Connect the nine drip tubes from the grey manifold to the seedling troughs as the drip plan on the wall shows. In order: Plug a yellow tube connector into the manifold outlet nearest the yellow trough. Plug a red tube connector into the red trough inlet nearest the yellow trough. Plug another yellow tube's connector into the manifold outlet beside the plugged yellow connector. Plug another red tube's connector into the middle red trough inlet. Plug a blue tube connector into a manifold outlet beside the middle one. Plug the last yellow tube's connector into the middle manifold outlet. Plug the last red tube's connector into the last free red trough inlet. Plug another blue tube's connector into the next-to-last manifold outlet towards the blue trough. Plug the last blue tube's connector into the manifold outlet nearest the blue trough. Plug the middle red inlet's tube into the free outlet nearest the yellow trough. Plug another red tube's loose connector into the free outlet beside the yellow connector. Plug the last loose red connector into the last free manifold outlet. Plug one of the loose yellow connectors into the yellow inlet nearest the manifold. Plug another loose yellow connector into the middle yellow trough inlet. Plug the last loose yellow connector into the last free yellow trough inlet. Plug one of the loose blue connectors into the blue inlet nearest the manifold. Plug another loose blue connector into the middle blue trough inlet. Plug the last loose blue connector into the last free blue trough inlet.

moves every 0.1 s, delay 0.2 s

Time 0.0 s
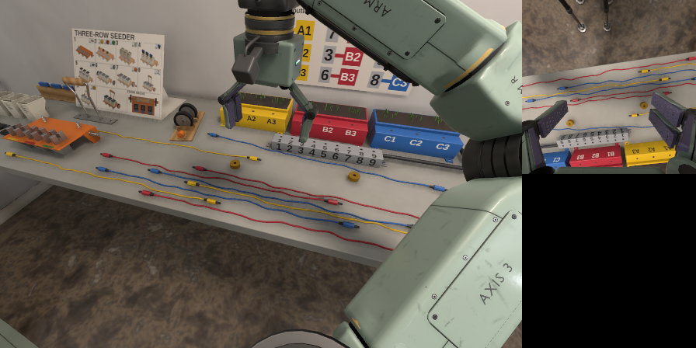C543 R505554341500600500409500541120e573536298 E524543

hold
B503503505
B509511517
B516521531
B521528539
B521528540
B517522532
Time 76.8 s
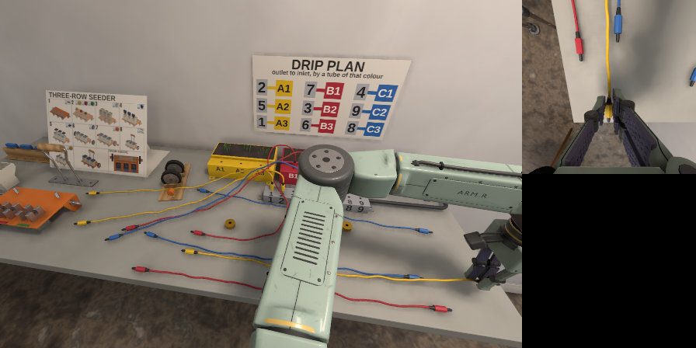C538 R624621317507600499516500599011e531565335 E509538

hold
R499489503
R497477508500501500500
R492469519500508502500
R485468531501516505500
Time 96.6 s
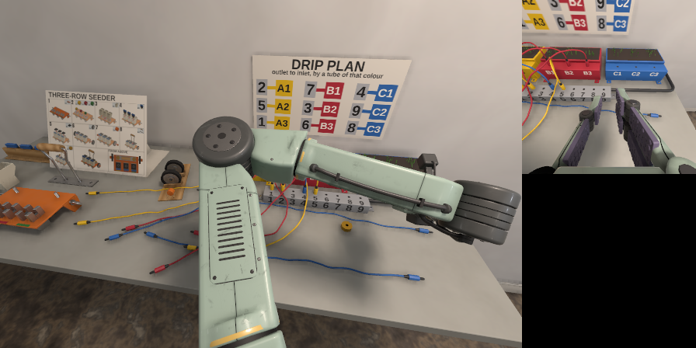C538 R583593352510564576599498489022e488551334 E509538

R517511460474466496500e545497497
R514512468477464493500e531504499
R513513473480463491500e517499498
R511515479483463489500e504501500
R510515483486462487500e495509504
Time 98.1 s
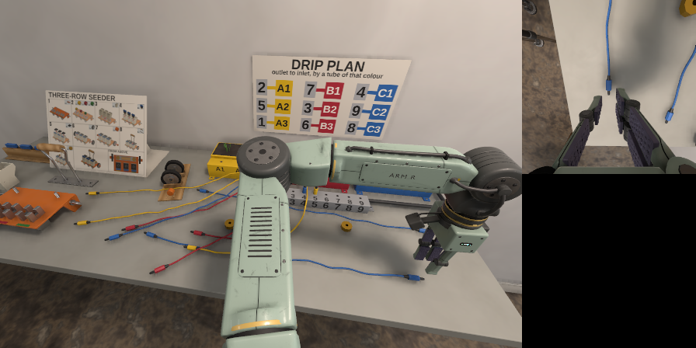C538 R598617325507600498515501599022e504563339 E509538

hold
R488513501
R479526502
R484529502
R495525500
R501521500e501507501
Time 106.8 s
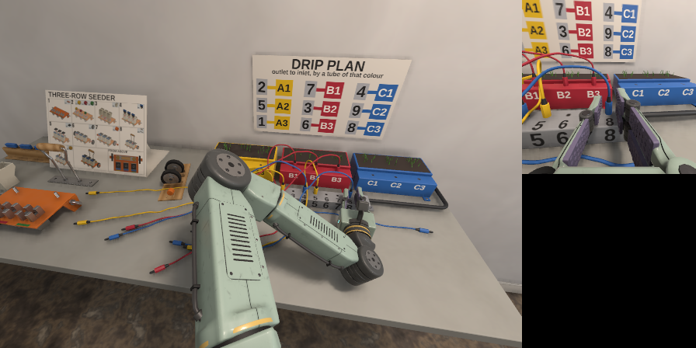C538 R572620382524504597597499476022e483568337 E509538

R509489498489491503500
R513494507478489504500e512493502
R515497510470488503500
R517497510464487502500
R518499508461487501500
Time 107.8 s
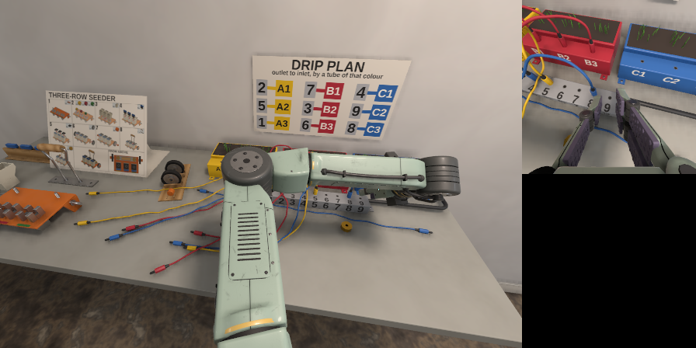C538 R584614380493580560599500512022e498569340 E509538

R524498501464484489500e541507498
R527498499466482488500
R534497494475477488500
R544497487488468492500
R549497477497462498500
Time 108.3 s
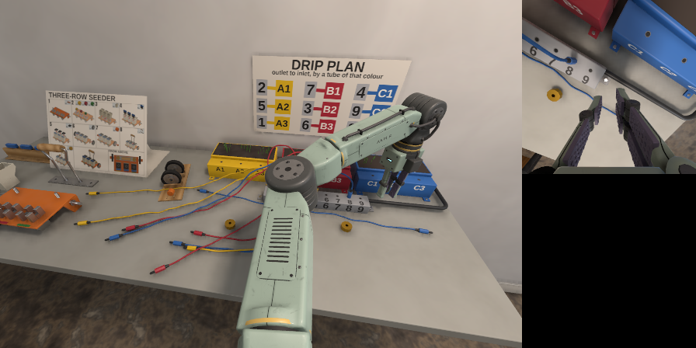C538 R597613380502600493592501540022e520574339 E509538

R548498467501461500500e512501497
R537501464503464503500e509499498
R523504468504467507500e511497497
R513509477504474508500e512497497
R503514490503484507500
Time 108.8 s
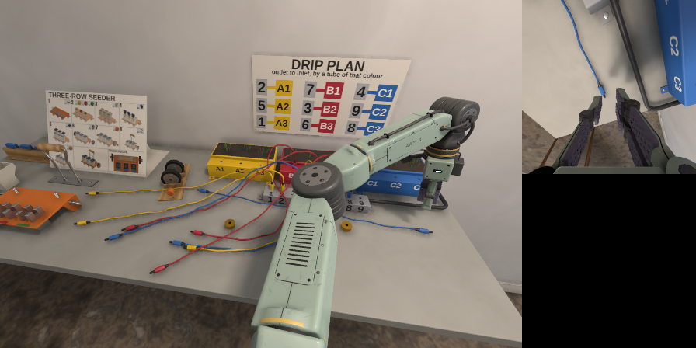C538 R619612368516598489555501584022e531575337 E509538

R498514499502492504500
hold
hold
R500499500
hold
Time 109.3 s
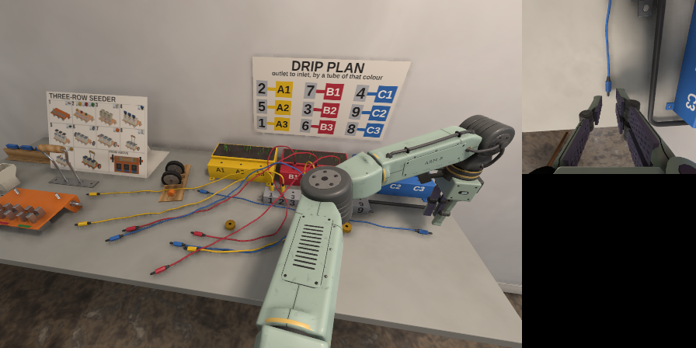C538 R623618360507600498524500597022e535577335 E509538

hold
R490513502
R482526503500501500500
R486530503
R496525500
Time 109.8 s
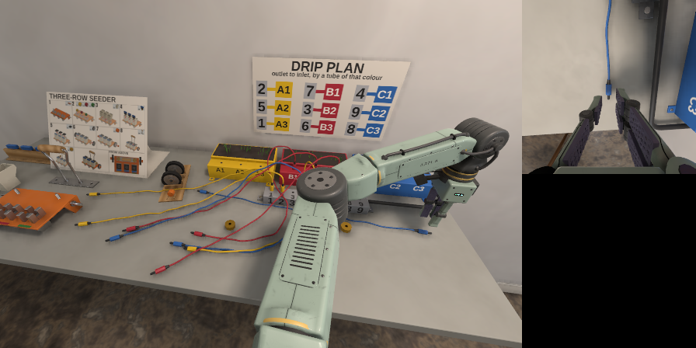C538 R620622361507600499524500597022e533578336 E509538

R501521499
R501516500
R500510500
hold
hold
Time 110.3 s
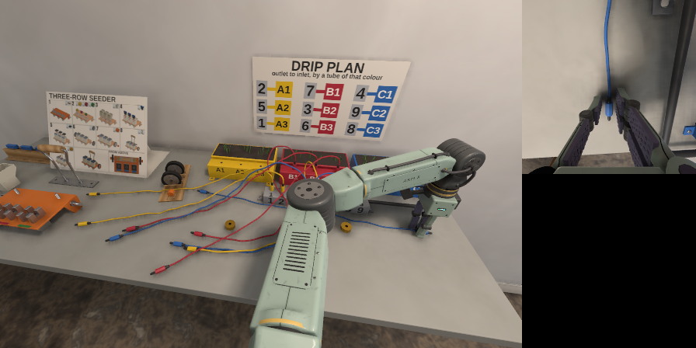C538 R619633361507600498525500597022e529586337 E509538

R500502500499500501478
hold
hold
hold
hold
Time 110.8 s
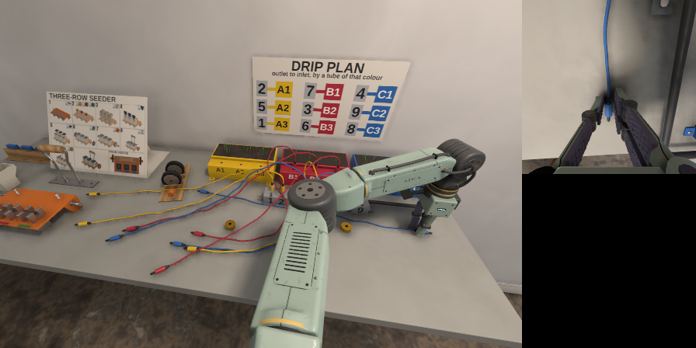C538 R619633361506600498525500597013e529586337 E509538

hold
hold
hold
R500498499
R499479499e501485501
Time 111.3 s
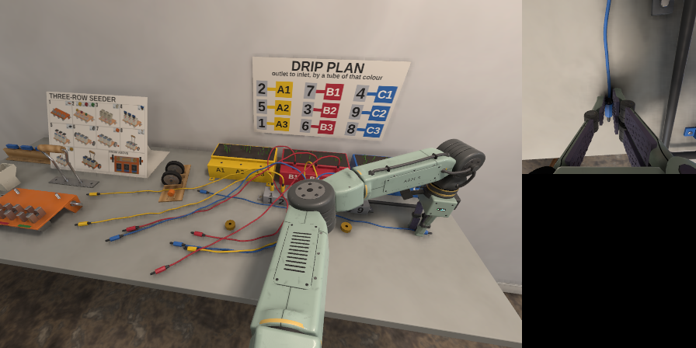C538 R619633361506600498525500597011e529586337 E509538

R499461500
R499467501
R500489500
hold
hold
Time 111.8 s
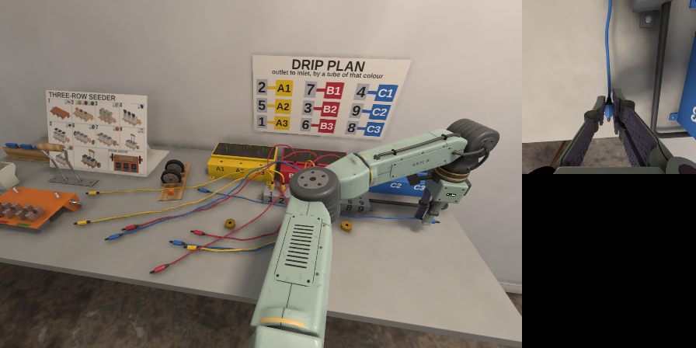C538 R618620361506600498525500597011e530579337 E509538

hold
R496488500
R490475500500502500500
R478467499501509501500e484482503
R469467501501518503500e478472503
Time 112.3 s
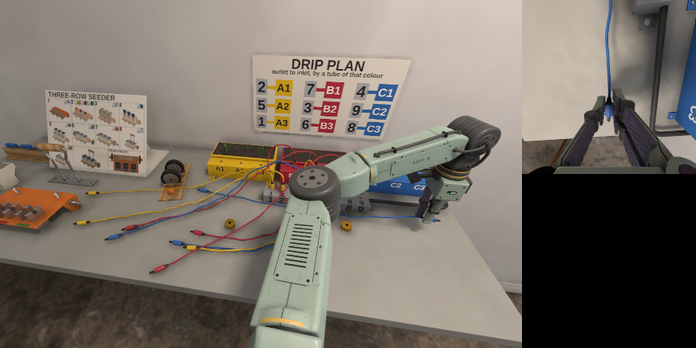C538 R618619361506600498525501597011e529578337 E509538

R471477506501529504500e481471501
R478488511501539504500e487475499
R481500516501544503500e490490500
R479505520502544502500e484499501
R474509520509537505500
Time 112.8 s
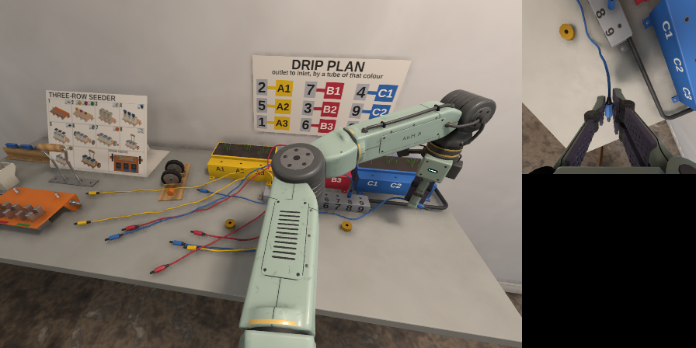C538 R605606363501600499562500579011e520566338 E509538

R472509518520530508500
R475508514530521511500
R481506512538514511500e478480497
R486505511542510510500e485477495
R487504511543509508500e492484496
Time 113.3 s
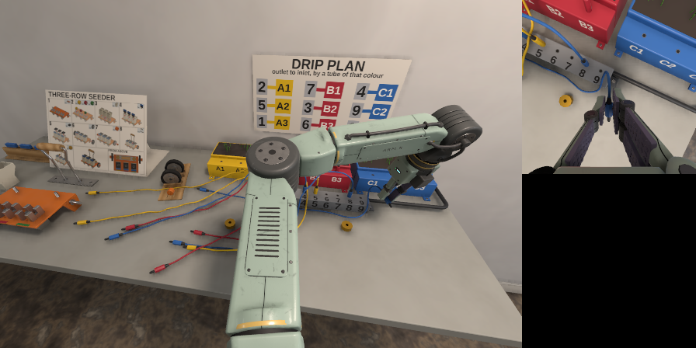C538 R592609373493596527596500527011e508563339 E509538

R489504510543508507500e499495499
R491503510542507505500
R493504510540507503500
R495504510535507502500
R497506511525505501500
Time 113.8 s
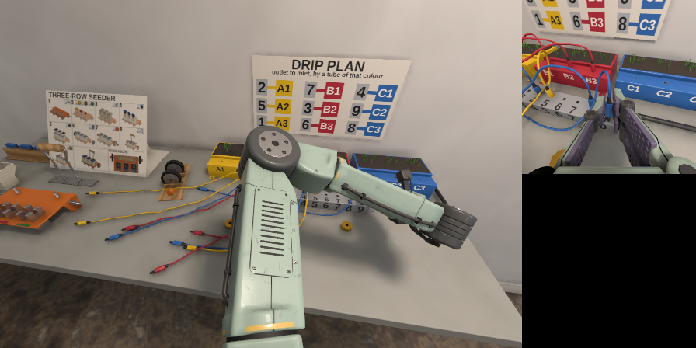C538 R584613379492539592600499509011e505557337 E509538

R498508512515503500500
R499505509506501500500
R499502504
hold
hold
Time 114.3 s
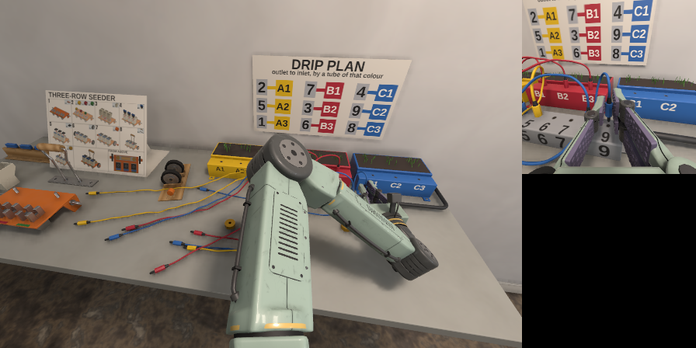C538 R583616384498507600600499502011e510561338 E509538

hold
R499502499502500500500
R499505498504500500500
R500507499
R501508500
R500509500499500500500
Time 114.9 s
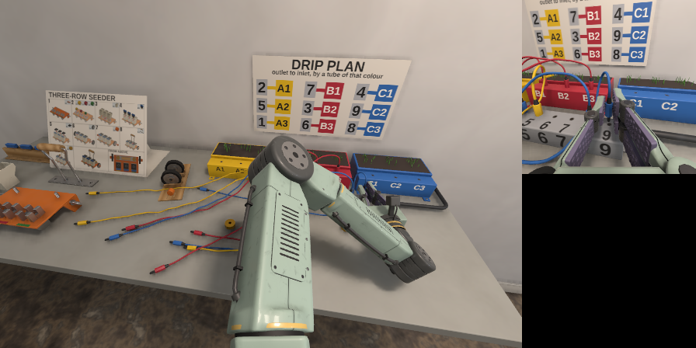C538 R583617384498504600600499502011e511562339 E509538

R500508500
R499507501499500500500
hold
hold
hold
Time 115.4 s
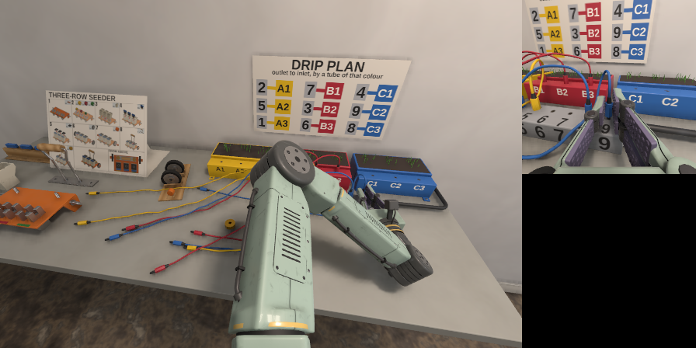C538 R583620384498504600600498502011e512565339 E509538

R500510500497500500500
R499517501496500500500e503506500
R499523501496500500500
R499526501495500501500
R499525501
R499523501
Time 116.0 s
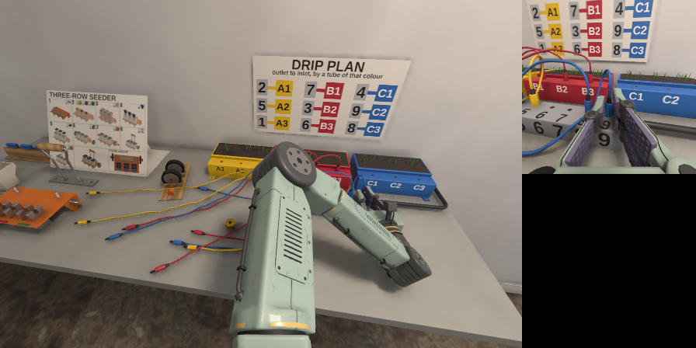C538 R583621384498504600600497502011e513566340 E509538

R499516501493500502500
R499508501495500502500
R499502500497500501500
R499496500499500501500
R500495500
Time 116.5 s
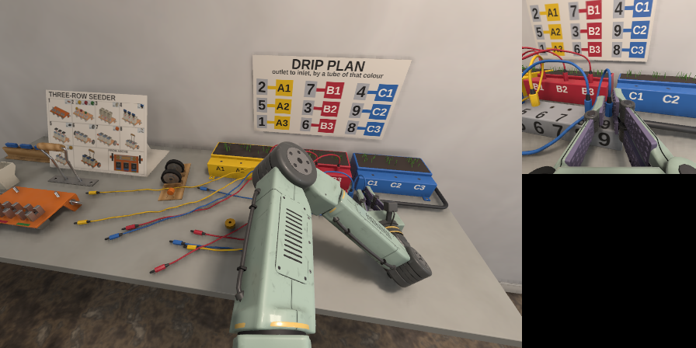C538 R583621384498504600600498502011e513565339 E509538

hold
hold
R499495499502500500511
hold
hold
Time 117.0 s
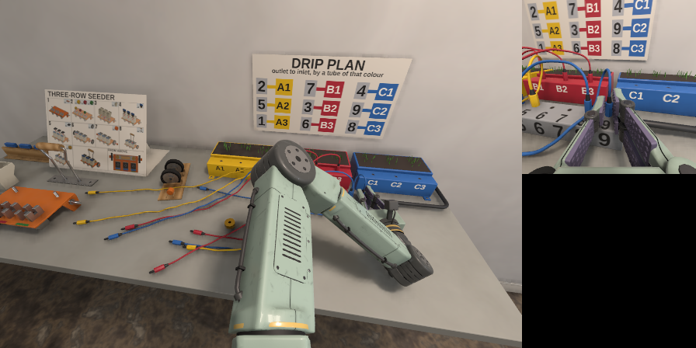C538 R583621383498506600600499502011e512564339 E509538

R500502500
R501502496
R500501488
R501499478
R501495472
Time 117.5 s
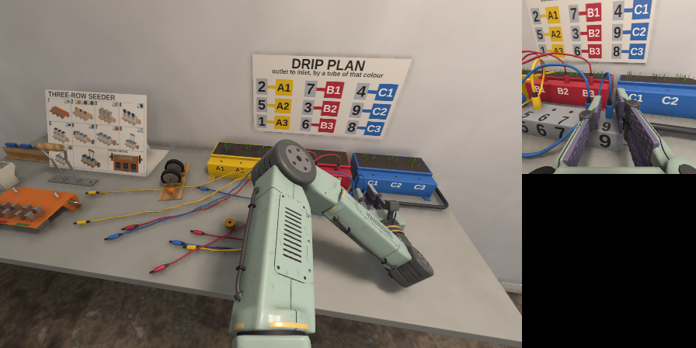C538 R583620382498504600600499502022e513564339 E509538

R502489474498500500500e506493498
R504481482495499500500
R507471488489499500500
R508465489480500501500
R508464488479500501500
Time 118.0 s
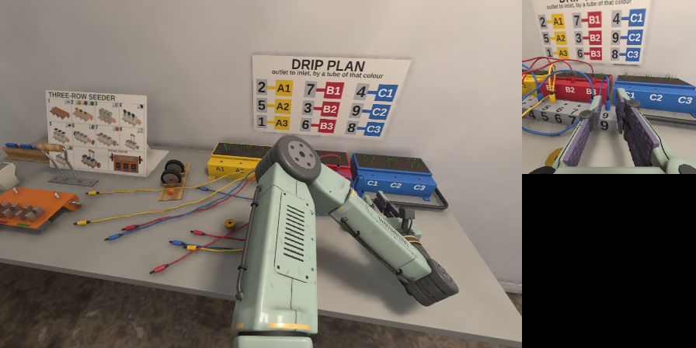C538 R584615371498507600600499502022e514562338 E509538

R507469488486500500500
R505481493494500500500
R502491498
R500498500500500500500
hold
